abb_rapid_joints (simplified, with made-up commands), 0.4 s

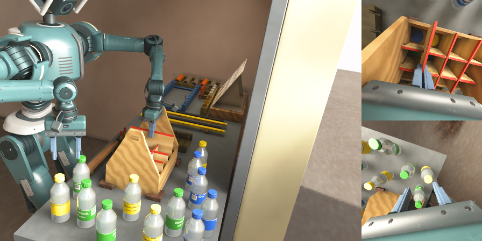R joints 128 91 -128 129 -90 90 -81, 315 -370 1008, 0 0 -100, -87 -49 0, 56. L joints 94 20 -113 94 -87 69 -109, 453 59 917, 0 0 -100, -1 -100 0, 3. Torso joints 442. Base. Camera 801 -1150 1539, -17 90 -40, 96 24 12
T_ROB_R: MoveAbsJ [128.3,90.8,-128.3,128.7,-90.3,90.2,-81.4], v10, fine, tool0;
T_ROB_R: g_MoveTo 56.3;
T_ROB_L: MoveAbsJ [94.4,20.3,-112.5,93.6,-86.9,68.8,-108.6], v10, fine, tool0;
T_ROB_L: g_MoveTo 3.0;
Set_torso [442.3];
Set_base [0.0,0.0,0.0];

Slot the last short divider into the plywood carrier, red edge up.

T_ROB_L: MoveAbsJ [92.9,19.9,-113.2,92.8,-88.3,67.5,-108.4], v20, fine, tool0;
T_ROB_L: g_MoveTo 0.0;
Set_base [-0.1,0.0,0.0];
